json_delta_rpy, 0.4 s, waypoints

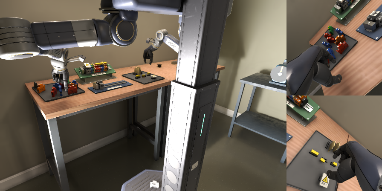R 520 -329 958, 0 0 -100, 100 0 0, 24, tips 15 20 124, 15 74 125, 7 44 75, -9 40 66, -21 39 60. L 468 305 904, 3 -1 -100, -98 21 -3, 23, tips 15 -20 125, 15 -73 126, 6 -44 74, -10 -40 66, -21 -39 59. Base. Camera -458 562 1235, 69 -61 -39, -65 -76 3

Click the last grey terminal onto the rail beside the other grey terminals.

{"right": {"position": {"x": -0.7, "y": 0.0, "z": 0.6}, "thumb": {"thumb_x": 0.2, "thumb_y": 0.0, "thumb_z": 0.0}, "index": {"index_x": 0.0, "index_y": 0.1, "index_z": 0.0}, "middle": {"middle_x": -0.1, "middle_y": -0.7, "middle_z": -0.3}, "ring": {"ring_x": 0.0, "ring_y": 0.0, "ring_z": 0.1}, "little": {"little_x": 0.4, "little_y": 0.1, "little_z": -0.5}}, "left": {"position": {"x": -0.7, "y": -0.2, "z": 0.4}, "grip": 0.25, "thumb": {"thumb_x": 0.1, "thumb_y": 0.0, "thumb_z": 0.0}, "index": {"index_x": -0.2, "index_y": -0.5, "index_z": 0.0}, "middle": {"middle_x": -0.1, "middle_y": -0.1, "middle_z": 0.2}, "ring": {"ring_x": 0.0, "ring_y": -0.1, "ring_z": 0.2}, "little": {"little_x": 0.2, "little_y": -0.1, "little_z": -0.8}}, "base": {"forward": -115.9, "left": 0.0, "turn_left": 0.1}}
